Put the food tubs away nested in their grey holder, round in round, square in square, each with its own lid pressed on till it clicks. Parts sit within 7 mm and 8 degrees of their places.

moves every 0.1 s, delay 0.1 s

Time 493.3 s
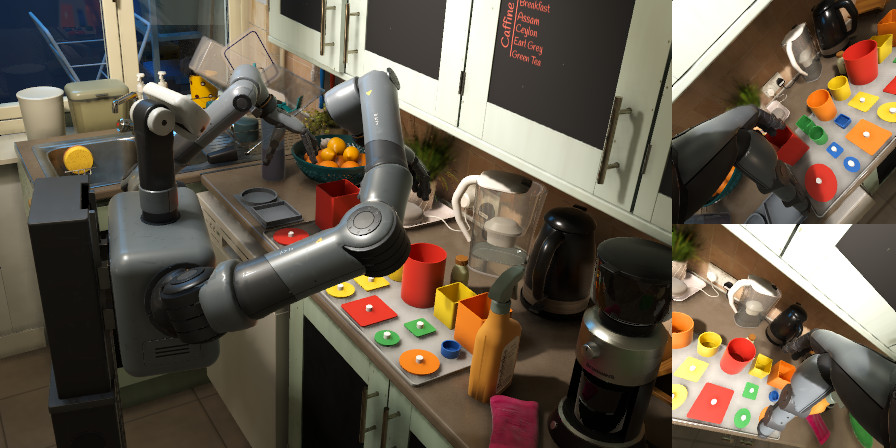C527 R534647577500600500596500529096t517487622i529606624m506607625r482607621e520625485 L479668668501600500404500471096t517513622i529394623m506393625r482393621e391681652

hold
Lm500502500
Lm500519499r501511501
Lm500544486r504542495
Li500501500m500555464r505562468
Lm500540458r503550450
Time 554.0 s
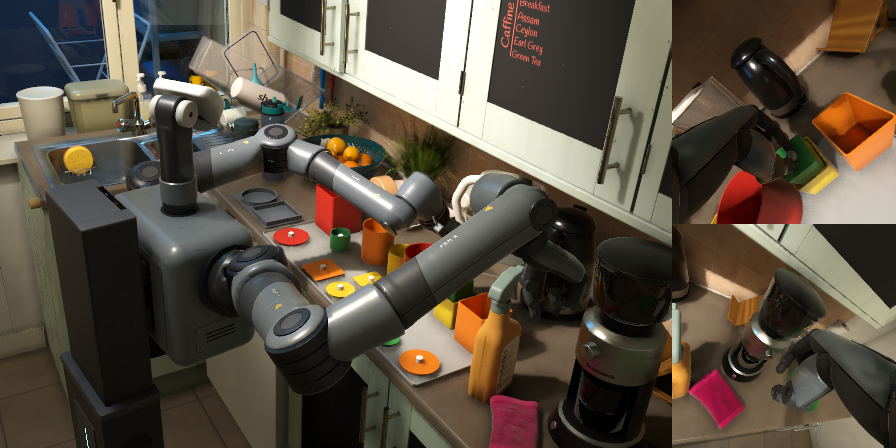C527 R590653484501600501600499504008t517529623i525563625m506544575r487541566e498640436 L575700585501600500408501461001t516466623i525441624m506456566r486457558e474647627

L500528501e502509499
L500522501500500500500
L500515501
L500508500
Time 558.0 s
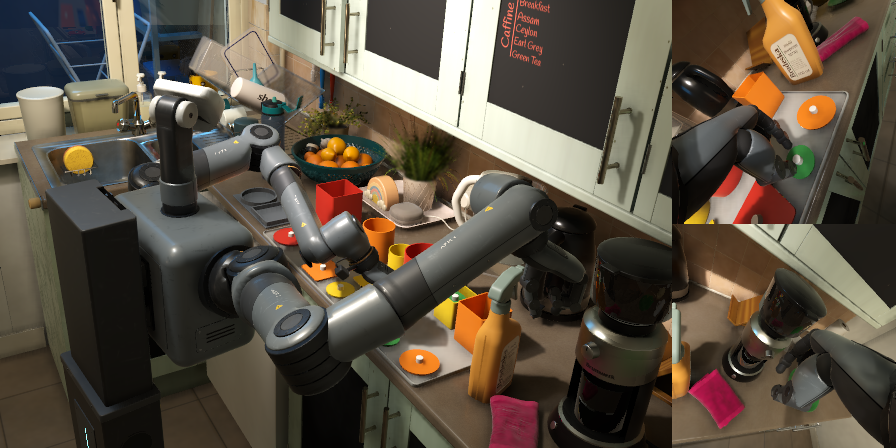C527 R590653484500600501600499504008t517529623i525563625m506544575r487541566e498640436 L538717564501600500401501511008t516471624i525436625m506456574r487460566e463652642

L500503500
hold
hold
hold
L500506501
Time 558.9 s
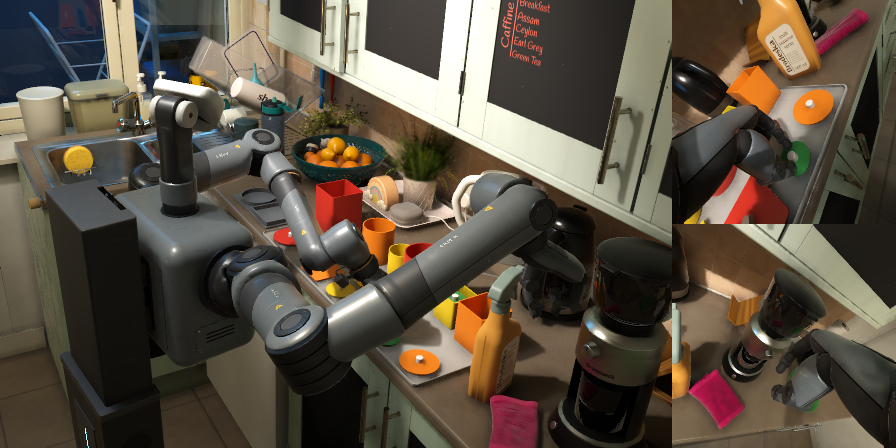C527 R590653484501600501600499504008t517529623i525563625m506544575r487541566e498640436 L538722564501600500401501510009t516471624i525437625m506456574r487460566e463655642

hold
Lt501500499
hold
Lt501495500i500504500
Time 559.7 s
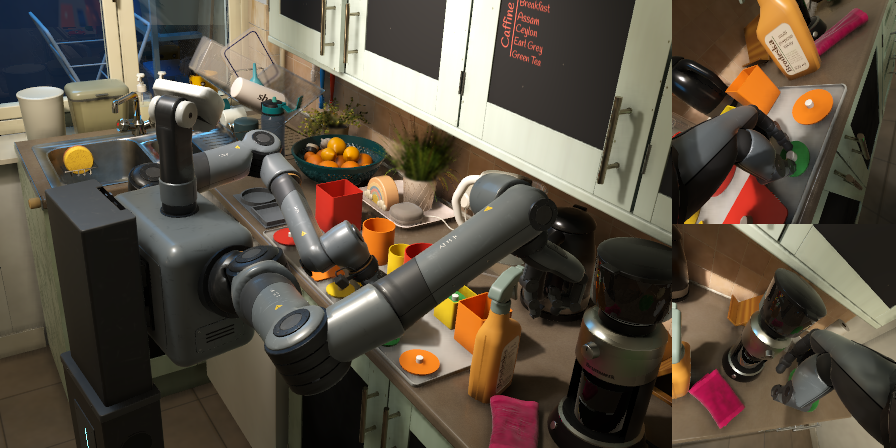C527 R590653484501600501600499504008t517529623i525563625m506544575r487541566e498640436 L538722564501600500401501510003t517468624i525441626m506456574r487460566e463655642

Lt501493498i500506497
Lt501487497i499509496m500500497r500500497
Lt502484495i499512495
Lm500500497r500500497
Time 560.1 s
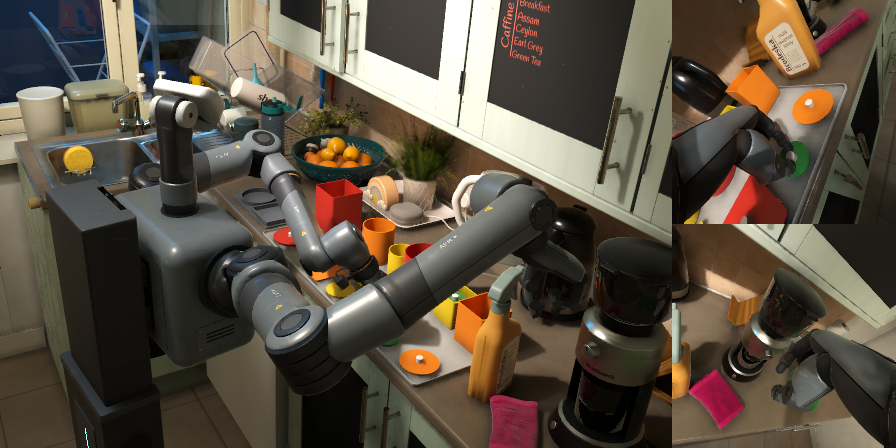C527 R590653484501600501600499504008t517529623i525563625m506544575r487541566e498640436 L538722564500600500401500510001t516467624i524442625m506456573r487460565e463655642

Li499513495m500500497r500500497
Lt503487496m500500497r500500497
L500499500m500500497r500500497
L499494500
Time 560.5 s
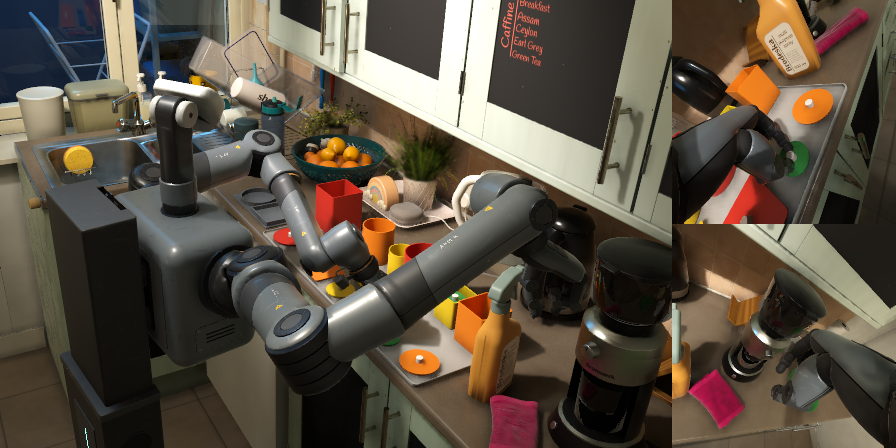C527 R590653484501600501600499504008t517529623i525563625m506544575r487541566e498640436 L538722564501600500401500510000t515466623i524442625m506456569r487459561e463655642

L499487501t504487496m500500497r500499497
L499483504
L498483507m500500497r500499498e493486505
L496484515
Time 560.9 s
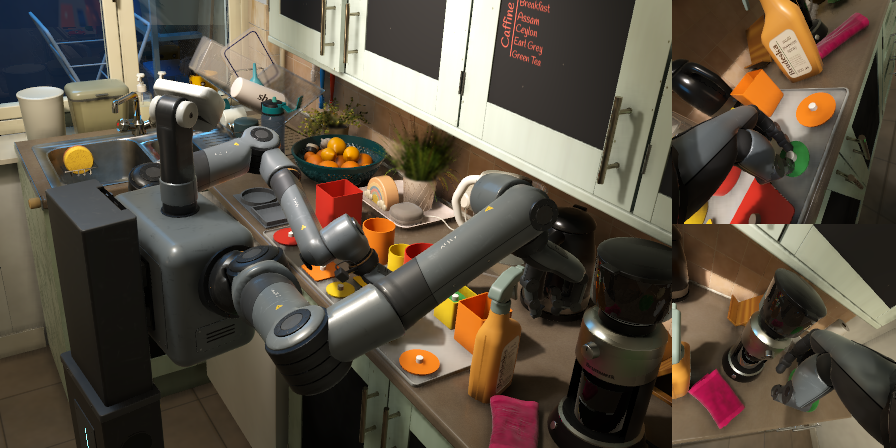C527 R590653484501600501600499504008t517529623i525563625m506544575r487541566e498640436 L538717565501600500401500510000t515466623i524442625m506456566r487459558e462653643

L494487523m500499498r500499499
L491488533
L489489540
L488490546
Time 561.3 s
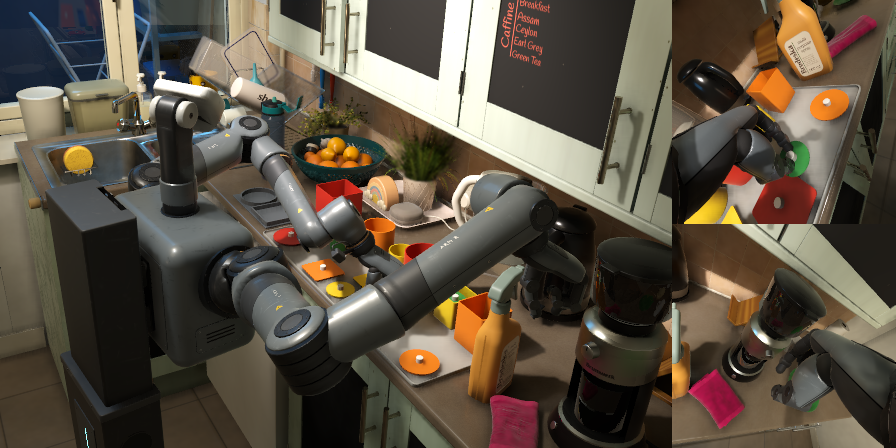C527 R590653484500600501600500504008t517529623i525563625m506544575r487541566e498640436 L535710577501600500401501510001t516466623i524442625m506455564r486458557e450647651

L487491550e459489518
L486492550e458488515
L486492550e458490512
L487492551500500501500
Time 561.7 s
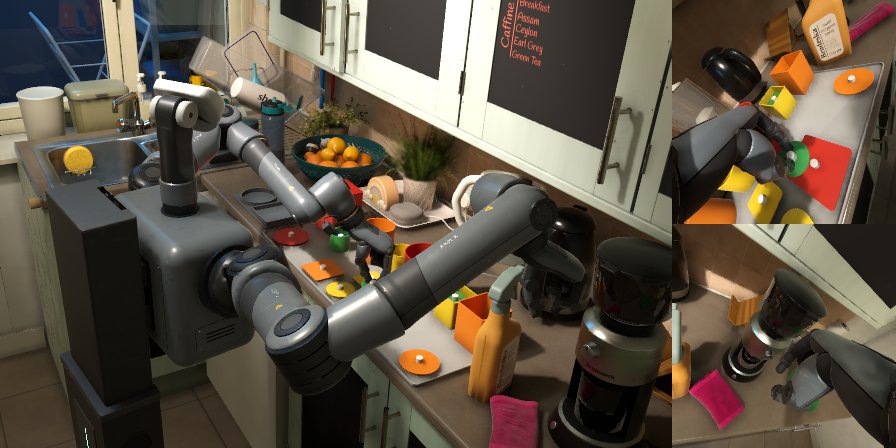C527 R590653484500600501600499504008t517529623i525563625m506544575r487541566e498640436 L530707599501600500401501510001t516466623i524442625m506455564r486457557e432643659

L487492551
L487492551
L487493550500500500500
L487493550
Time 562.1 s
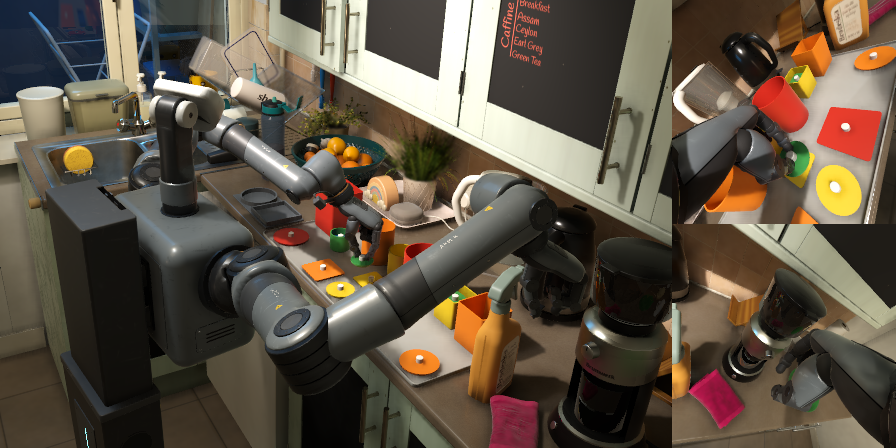C527 R590653484500600501600499504008t517529623i525563625m506544575r487541566e498640436 L525703621500600500401500511001t516466623i524442625m506455563r486457557e416641661

L487494551e474494498
L487495551e478493497
L487497550
L488500547
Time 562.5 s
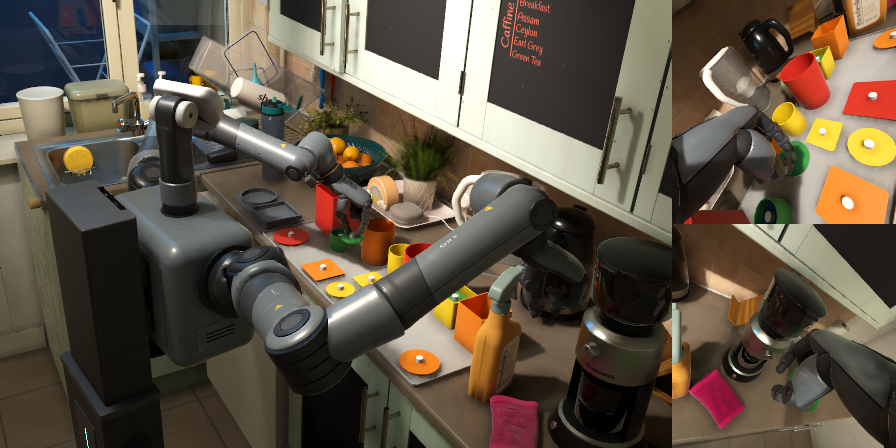C527 R590653484501600501600499504008t517529623i525563625m506544575r487541566e498640436 L519701644500600500401500511001t516466623i524442625m506455563r486457557e406639660

L489502543
L490507535
L492511527
L495513518t505487496i499514494
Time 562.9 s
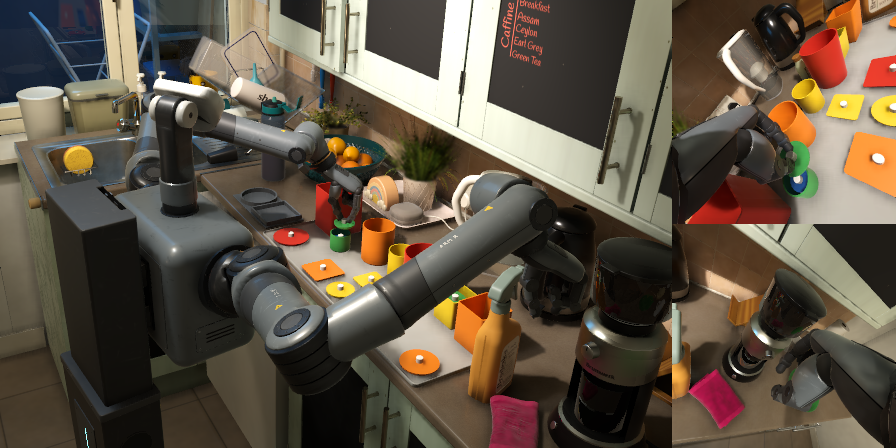C527 R590653484501600501600499504008t517529623i525563625m506544575r487541566e498640436 L516702660500600500401500511001t516466623i524442625m506455563r486457557e402640660

L498513511
L499510504
hold
L500501500
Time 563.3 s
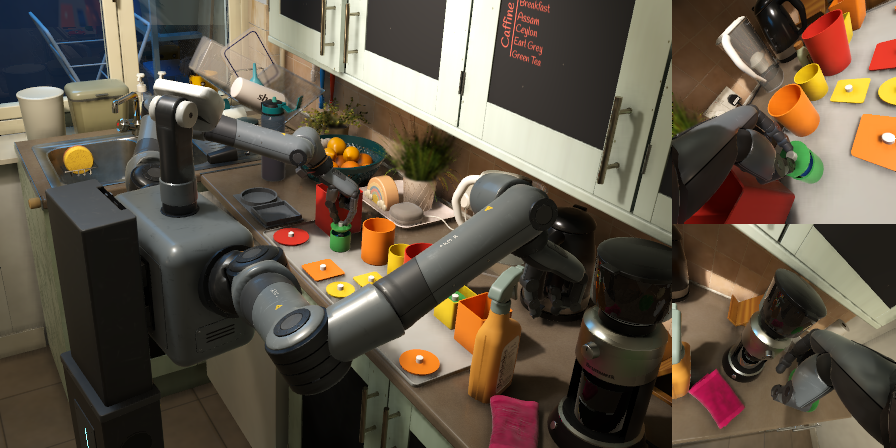C527 R590653484501600501600499504008t517529623i525563625m506544575r487541566e498640436 L514708665500600500401500511001t517466623i524443625m506455563r486457557e402642661

hold
hold
hold
L499504500
L499507500
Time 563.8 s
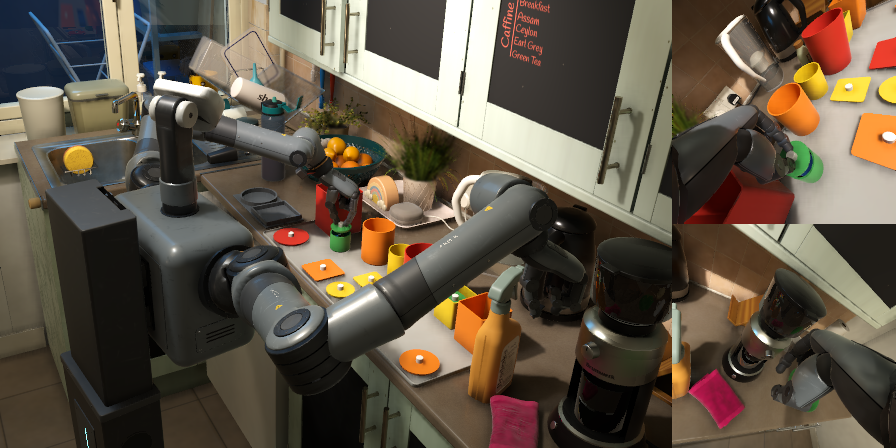C527 R590653484501600501600499504008t517529623i525563625m506544575r487541566e498640436 L514708665500600500401500511001t517466623i524443625m506455563r486457557e402642661

L499509500
L500509500
L500509500
L500510500
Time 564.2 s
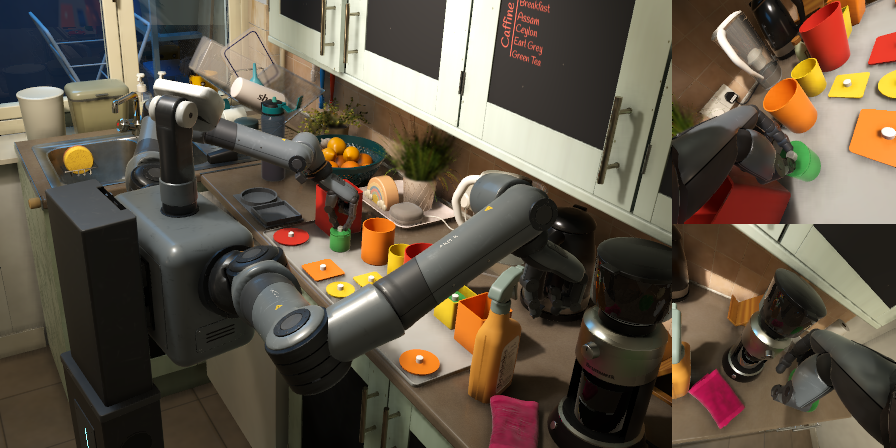C527 R590653484501600501600499504008t517529623i525563625m506544575r487541566e498640436 L514711665500600500401500511001t517467623i524443625m506455563r486457557e403643661

L499515500
L499518501
L499518501t502486496i499512495
R502501502 L500518501499500501500
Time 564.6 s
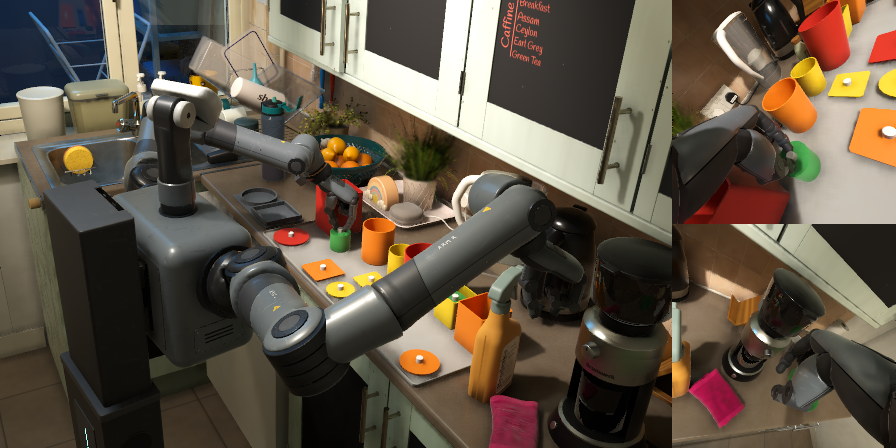C527 R589653483501600501600499504008t517529623i525563625m506544575r487541566e498640436 L514712665501600501401501511001t516467623i524443624m506455563r486457557e403644661

hold
hold
L500511501e501499500
L500505501
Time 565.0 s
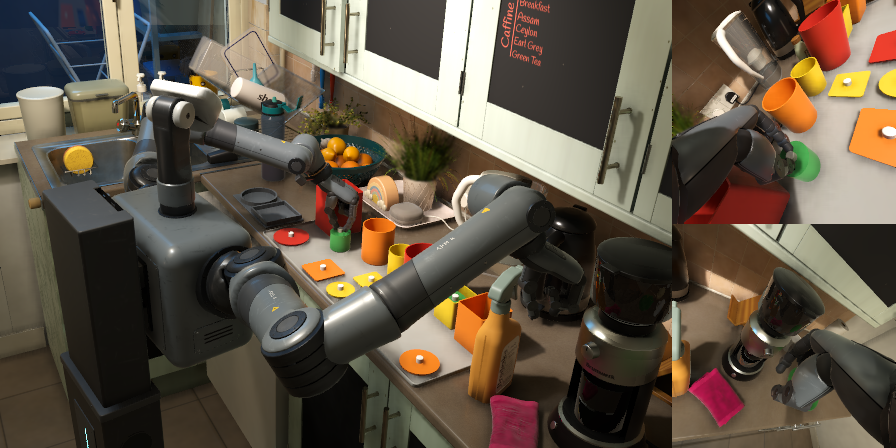C527 R589653483501600501600499504008t517529623i525563625m506544575r487541566e498641436 L514712665500600501401500511001t516467623i524443624m506455563r486457557e404643661

R503500503 L500502501
L499499500
R500499501 L499491500
L499481501
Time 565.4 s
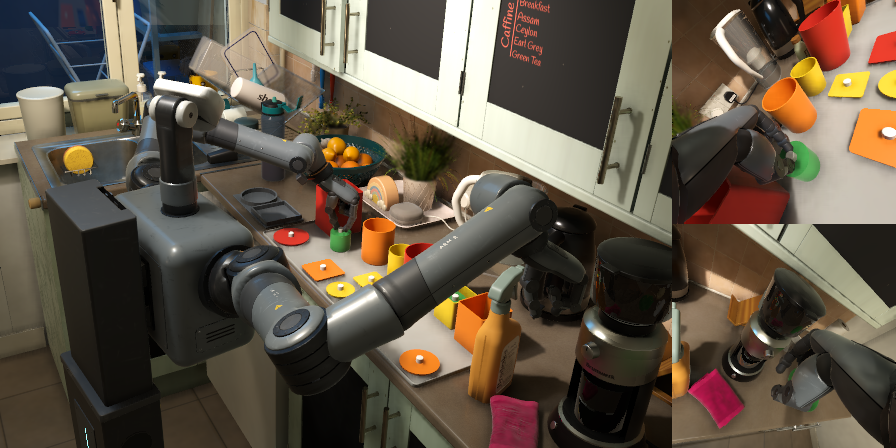C527 R590653483500600501600499504008t517529623i525563625m506544575r487541566e498640436 L514712665499600500401499511001t515466623i524443624m506455563r486457557e403643661

L499474501
L500470499
L502467498
L504467497
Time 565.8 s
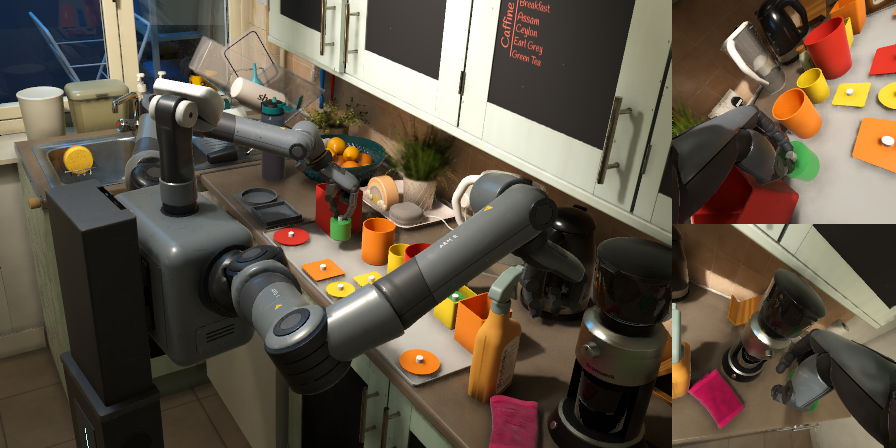C527 R590653484501600501600499504008t517529623i525563625m506544575r487541566e498640436 L514700665500600500401500511001t515466623i524443624m506455563r486457557e401639660

L508469494
L512471490e508489498
L516475486
L521480482
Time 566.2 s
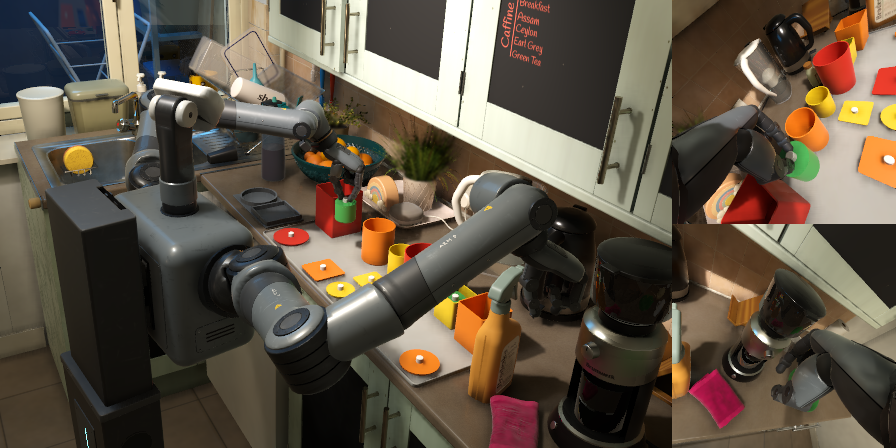C527 R590653484501600501600499504008t517529623i525563625m506544575r487541566e498640436 L518686662500600500401500511001t515466623i524443624m506455563r486457557e405636659

L525486479
L529492476500500499500
L532497473
L534500470e534497497
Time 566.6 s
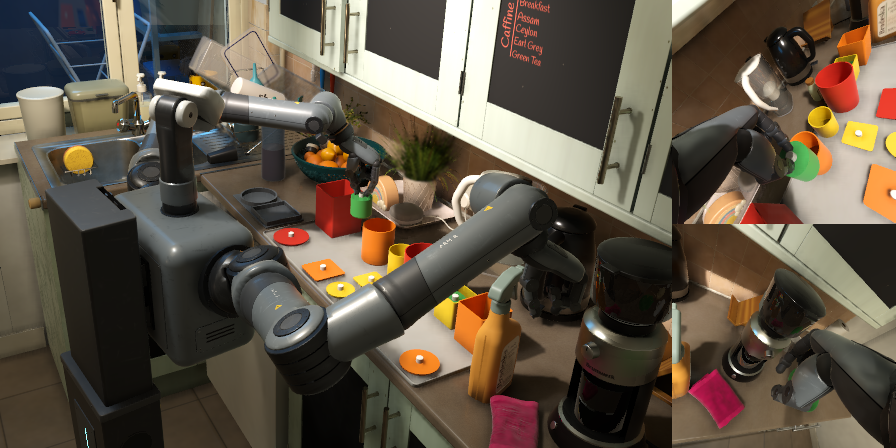C527 R590653484501600501600499504008t517529623i525563625m506544575r487541566e498640436 L529681652500600500401500511001t515466623i524443624m506455563r486457557e417635659

L533502471e534496495
L530505474
R500500500 L526507478
L522510482
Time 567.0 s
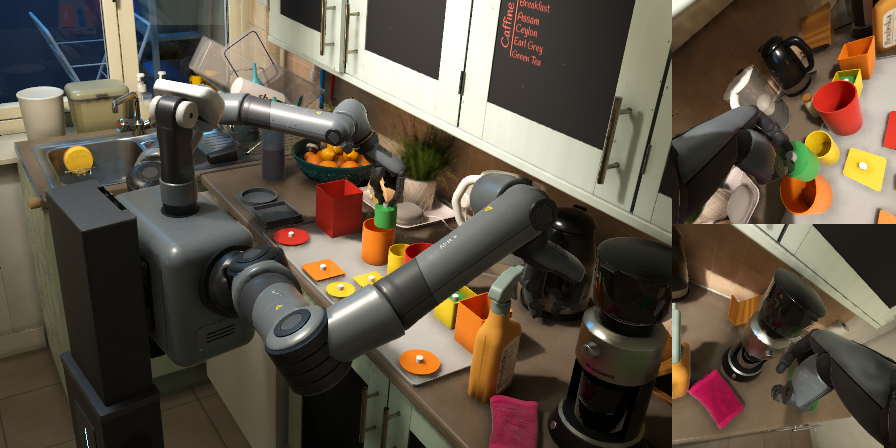C527 R590653484501600501600499504008t517529623i525563625m506544575r487541566e498640436 L543683639500600500401500511001t515466623i524443624m506455563r486457557e430634657

L517513486
L513515489
L509513492
L505510495
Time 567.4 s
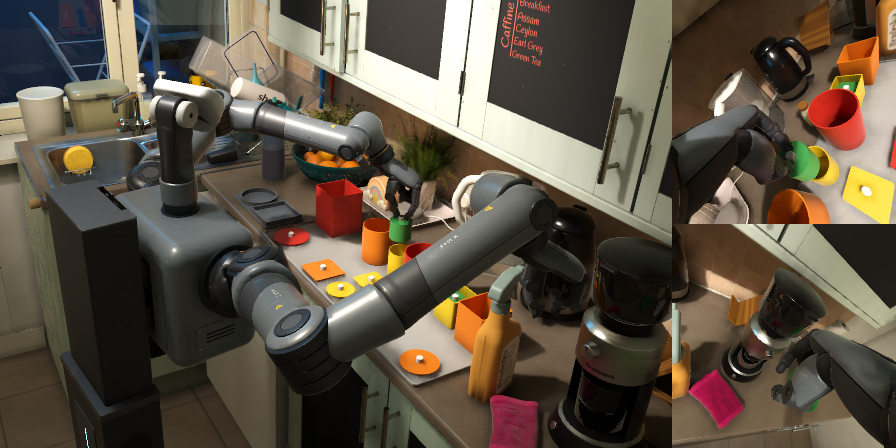C527 R590653484501600501600499504008t517529623i525563625m506544575r487541566e498640436 L550688633500600500401500511001t515466623i524443624m506455563r486457557e437637655

L502507498
L500504500
hold
hold
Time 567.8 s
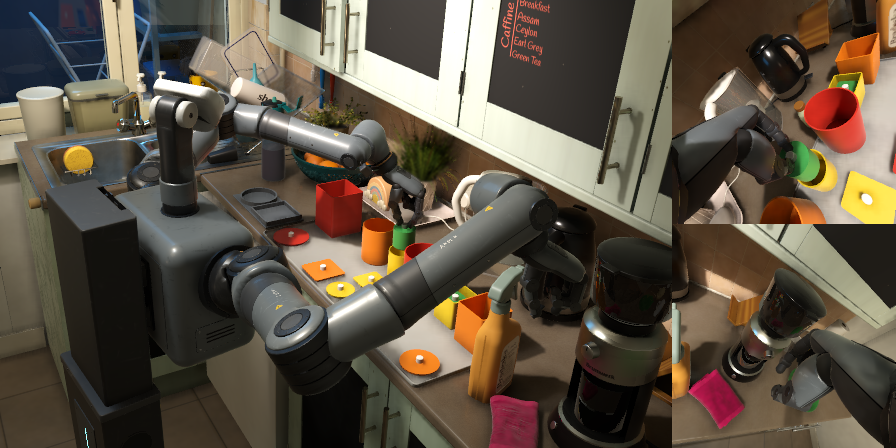C527 R590653484501600501600499504008t517529623i525563625m506544575r487541566e498640436 L551691632501600500401501511001t515466623i524443624m506455563r486457557e438637655

Lt505486496
hold
hold
hold
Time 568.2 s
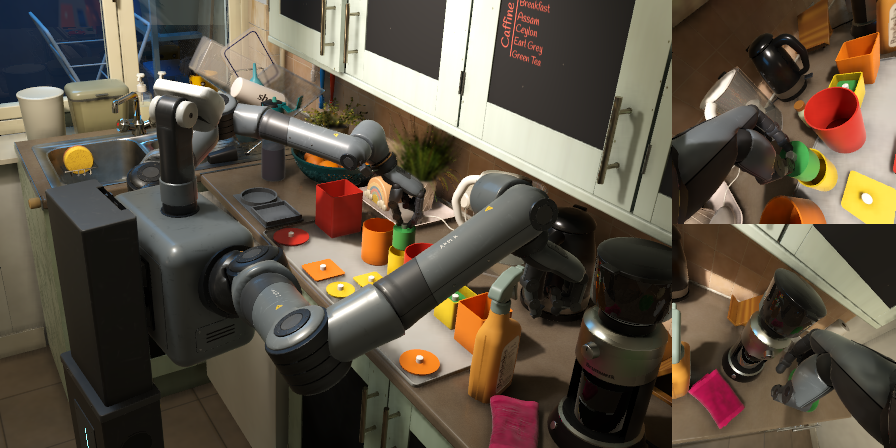C527 R590653484501600501600499504008t517529623i525563625m506544575r487541566e498640436 L551691632501600500401501511001t516466623i524443624m506455563r486457557e438638655

L499503499
L499507498
L499512498e502501500
L500516499e502502500
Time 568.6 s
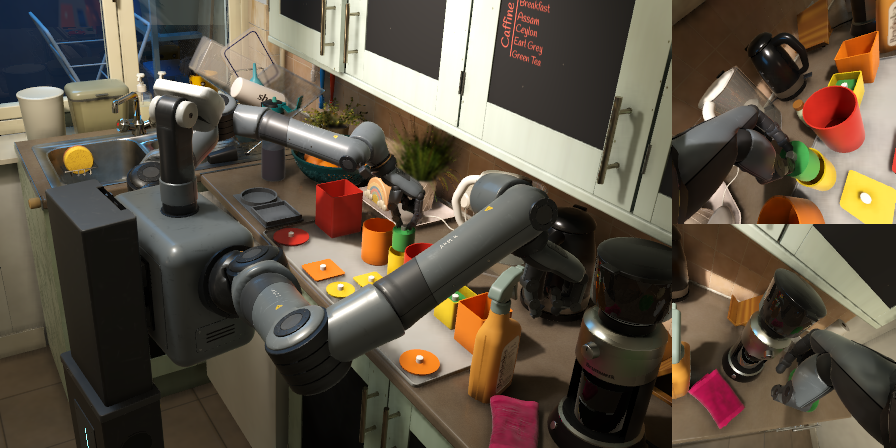C527 R590653484501600501600499504008t517529623i525563625m506544575r487541566e498640436 L551692632501600500401501511001t516466623i524443624m506455563r486457557e438638655

L500521500
L500527500
L500528500
L499526500
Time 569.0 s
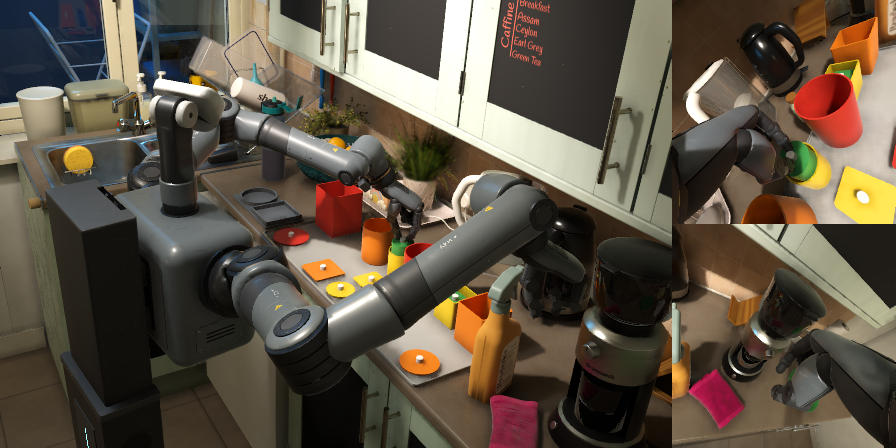C527 R590653484501600501600499504008t517529623i525563625m506544575r487541566e498640436 L551703632501600500401501511001t516466623i524443624m506455563r486457557e439642656

L499519500
L500511500
hold
hold
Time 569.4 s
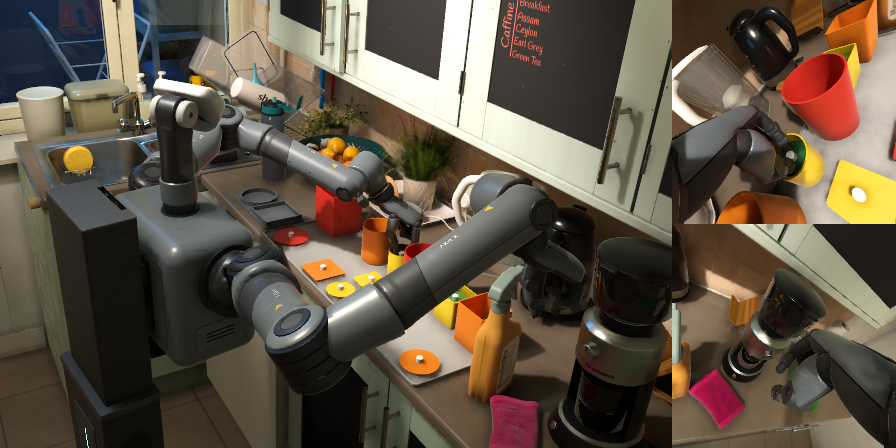C527 R590653484501600501600499504008t517529623i525563625m506544575r487541566e498640436 L551710632501600500401501511001t516466623i524443624m506455563r486457557e440645656

hold
hold
L500500500t502490497i499510497
Lt501497499i500503499
L500499500t500501500i500500499
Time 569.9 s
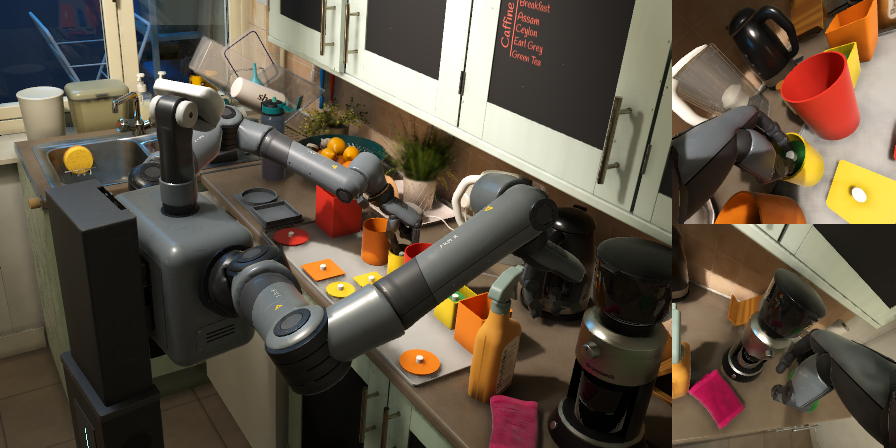C527 R590653484501600501600499504008t517529623i525563625m506544575r487541566e498640436 L551710632501600500401501511001t516466623i524442625m506455563r486457557e440645656

Lt500501500i500499500
Lt500502500i500498500
hold
hold
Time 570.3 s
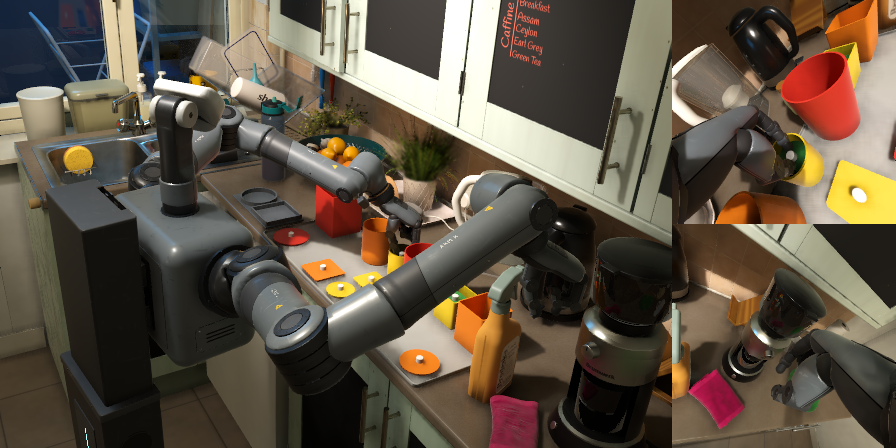C527 R590653484501600501600499504008t517529623i525563625m506544575r487541566e498640436 L551710632501600500401501511005t516469623i525440625m506455563r486457557e440645656

L500497500i500499500m500501504r500501503
L500493500t501500500i500499500m500501507r500501505
L500490500i500499500m500501507r500501505
L499489500i500499500m500500506r500501506e501491498
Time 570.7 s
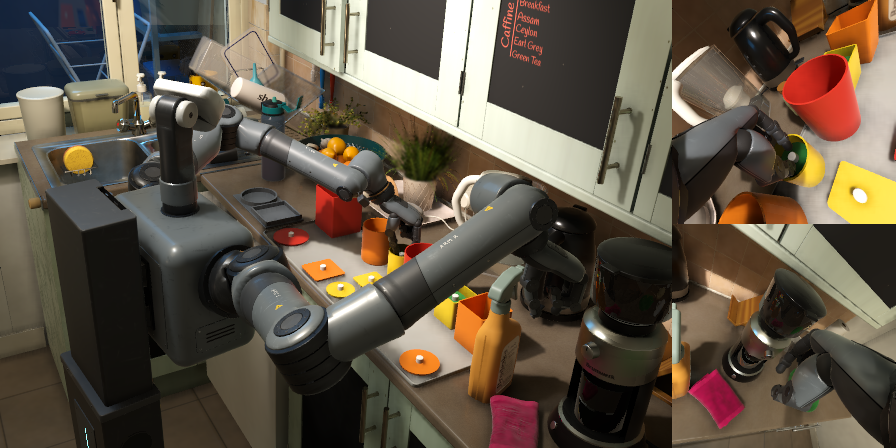C527 R590653484501600501600499504008t517529623i525563625m506544575r487541566e498640436 L551708632501600500401501511005t516469623i525439625m506456569r487459560e439644656

L499493500m500500504r500501505e499493499
L500497500m500500503
hold
Lr500500501
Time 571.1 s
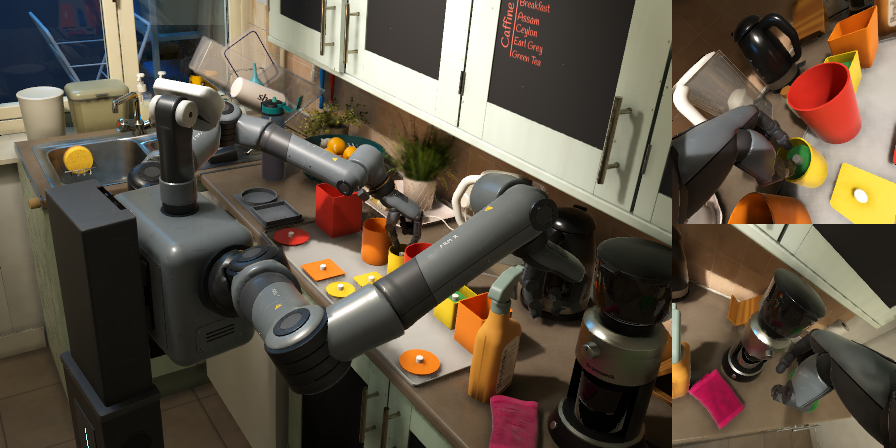C527 R590653484501600501600499504008t517529623i525563625m506544575r487541566e498640436 L551706632501600500401501511006t517469623i525438625m506457574r487460566e439642656

hold
hold
L500495500t500502500i500498500
L499491499
L495491497500501501500
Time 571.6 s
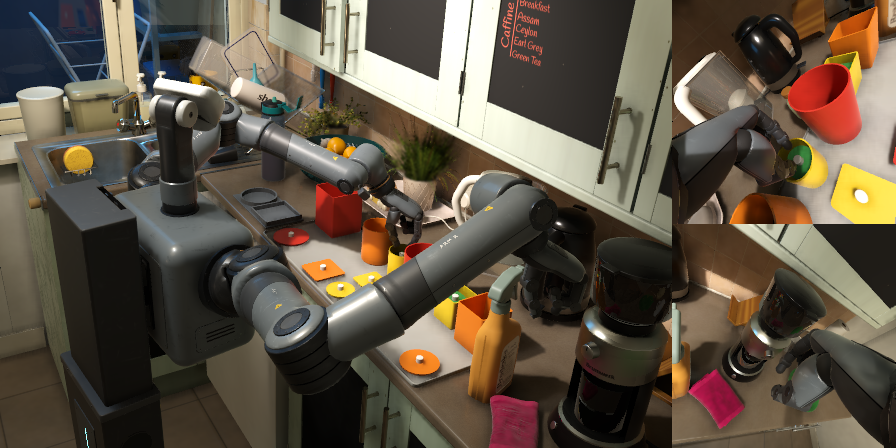C527 R590653484501600501600499504008t517529623i525563625m506544575r487541566e498640436 L551704632501600500401501511008t517471623i525437625m506457574r487460567e439641656

L488495493500502501500
L478498487500504500500
L470502482500506500500
L465506480500507500500
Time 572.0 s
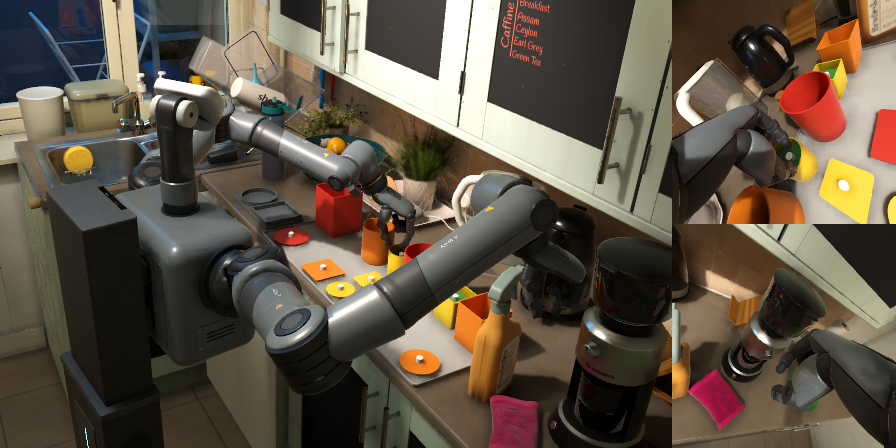C527 R590653484500600501600500504008t517529623i525563625m506544575r487541566e498640436 L542703627500600500401500516008t517471623i525436625m506457574r487460567e432640658

L463510479500508500500e474498505
L463513478500508501500e475498504
L464514478500507501500e478501503
L465515478499507501500
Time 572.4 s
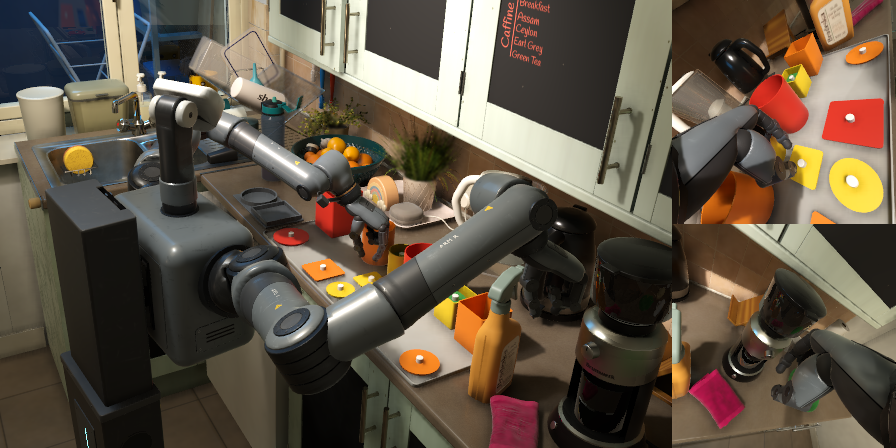C527 R590653484500600501600499504008t517529623i525563625m506544575r487541566e498640436 L526708618500600501404500528009t517471623i525436625m506457574r487460567e421640660

L467516480499507501500
L475516485500505500500
L485515491500503500500
L493513496
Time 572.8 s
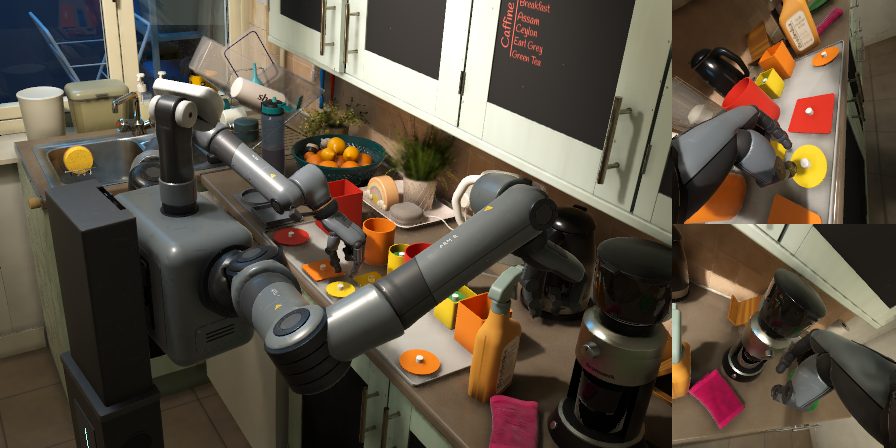C527 R589653484501600501600499504008t517529623i525563625m506544575r487541566e498640436 L515715611501600501406500535009t517471623i525436625m506457574r487460567e414643661

L498510499
L500506500
hold
L500501500
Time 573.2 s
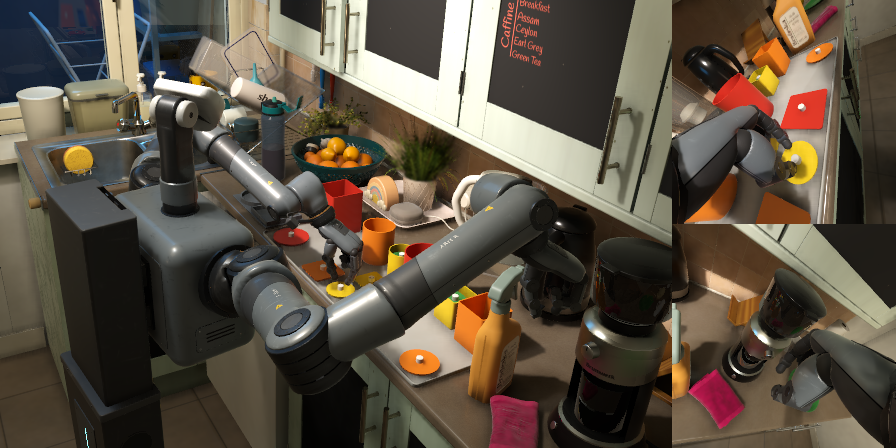C527 R590653484501600501600499504008t517529623i525563625m506544575r487541566e498640436 L514718611500600501406500535009t517471623i525436625m506457574r487460567e415645662

hold
hold
hold
L500506501
L500511501
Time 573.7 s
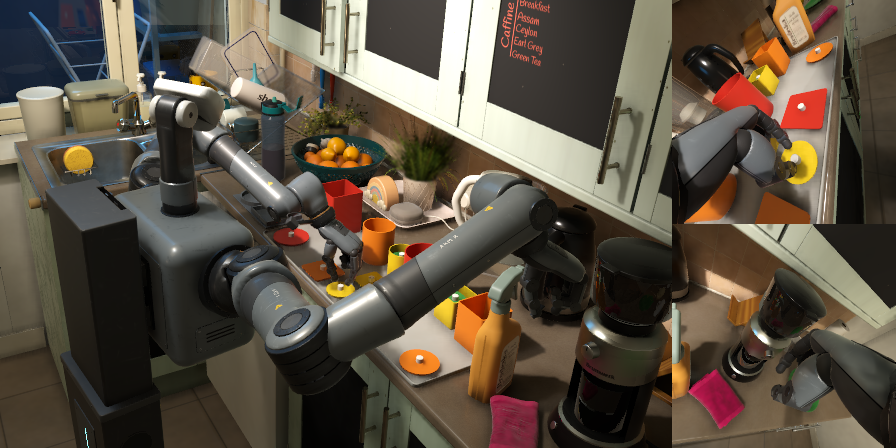C527 R590653484501600501600499504008t517529623i525563625m506544575r487541566e498640436 L514719611500600501406500535009t517471623i525436625m506457574r487460567e415645662

L500512501
L500509500
L500504500
hold
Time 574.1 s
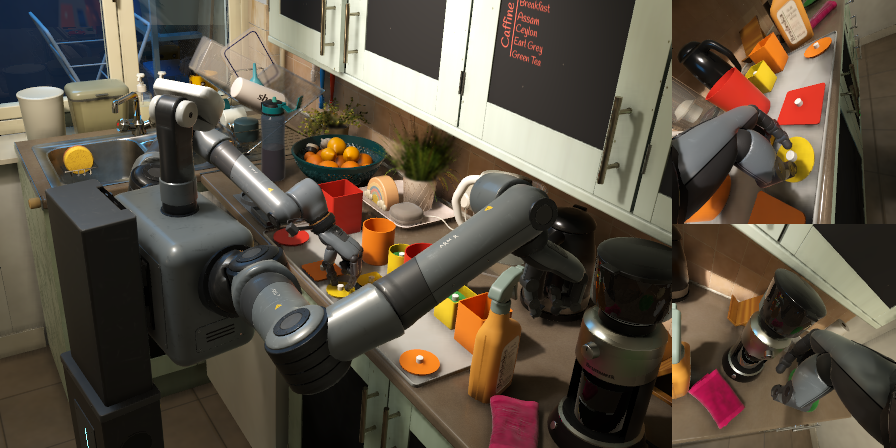C527 R589653484501600501600499504008t517529623i525563625m506544575r487541566e498640436 L514722611500600501406500535009t517471623i525436625m506457574r487460567e416647662

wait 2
L500502500t500495500i499504500
L500500500
hold
Lt501495500i500504500
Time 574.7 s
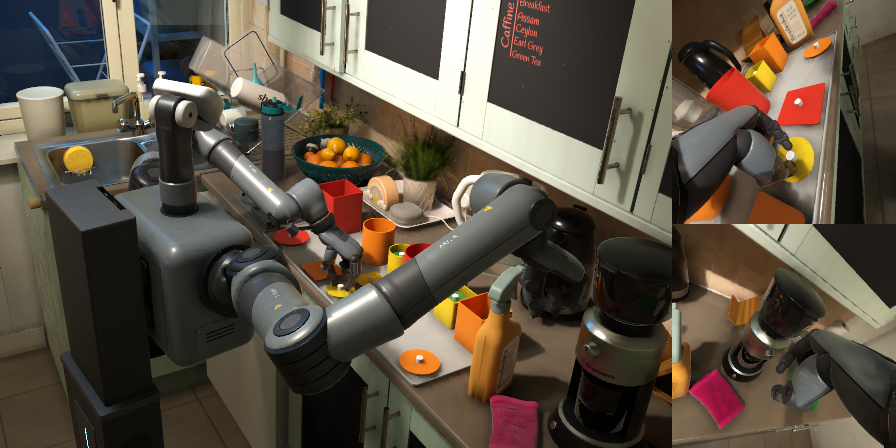C527 R590653484501600501600499504008t517529623i525563625m506544575r487541566e498640436 L514722611500600500406500535004t516468624i525440625m506457574r487460567e416647662

Lt501500500i500501500
Lt501496499i500504499r500500499
Lt501491497i499509497m500500497r500500497
Lt501487496i499512495
Lm500500497r500500497
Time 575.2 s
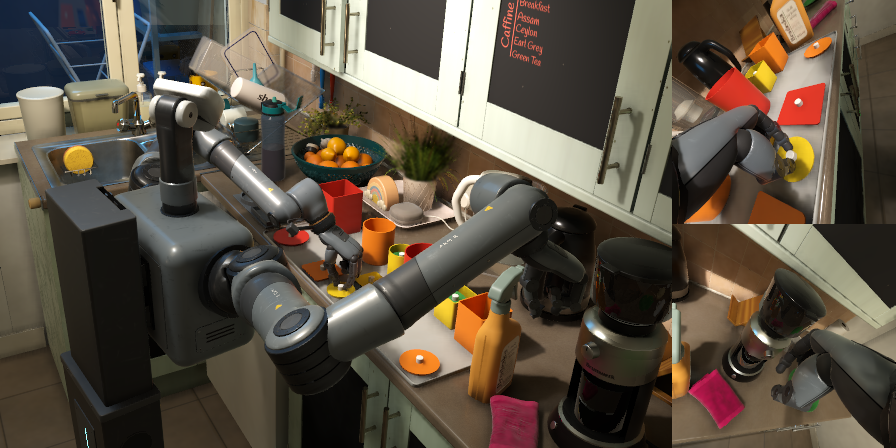C527 R590653484501600501600499504008t517529623i525563625m506544575r487541566e498640436 L514722611500600500406500535001t516466623i525442625m506457572r487460564e416647662

Lt502487496i499512495m500500497r500500497
Lm500500497r500500497
L500494501m500500497r500500497
L501486501m500500497r500500497
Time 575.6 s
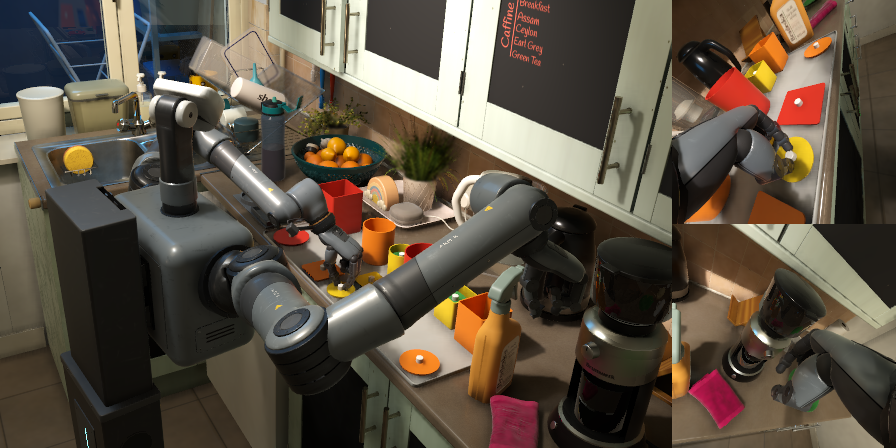C527 R590653484501600501600499504008t517529623i525563625m506544575r487541566e498640436 L514721611500600500406500535000t515466623i525442624m506456568r487460561e415647662

L504480502500499500500e501487497
L509478505500497500500t504488497m500500497r500499498e503485497
L518477510500494500500
L525476515500492500500
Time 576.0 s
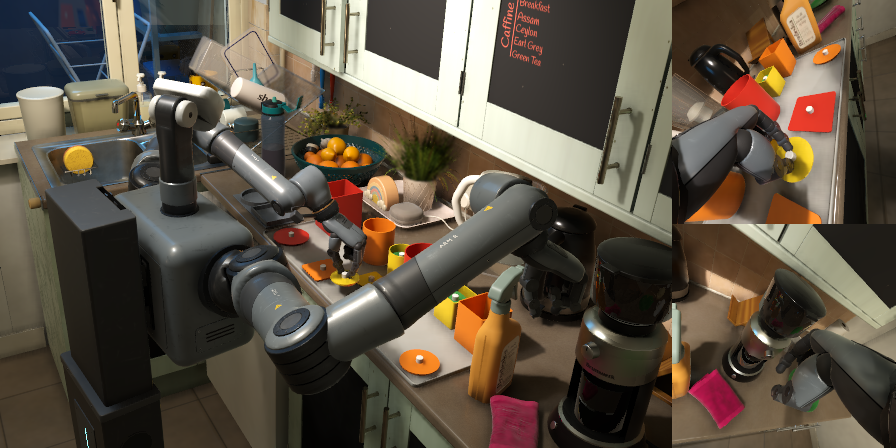C527 R589653484501600501600499504008t517529623i525563625m506544575r487541566e498640436 L519712614500600501405500530000t515466623i525442624m506456565r487459558e417641661

L529477517500491500500t504488496m500499498r500499499
L530478518500490500500
L530480518500489500500
L530483518500489500500
